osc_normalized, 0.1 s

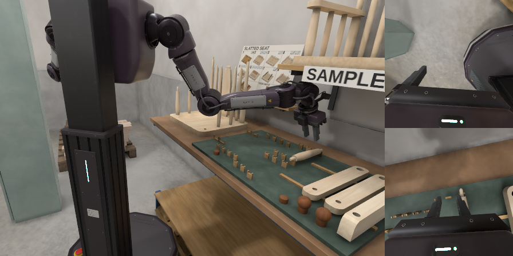R 203 -784 860, 26 -33 -91, -81 -59 -2, 36. L 187 269 575, -1 23 -97, -29 -93 -22, 110. Base. Camera -720 -475 1162, 93 20 -32, 22 -98 3

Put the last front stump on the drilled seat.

[-0.052, -0.026, -0.018, 0.083, 0.070, 0.031, 0.34, 0.000, 0.000, 0.000, 0.000, 0.000, 0.000, -1.00, 0.000, 0.000, 0.000]
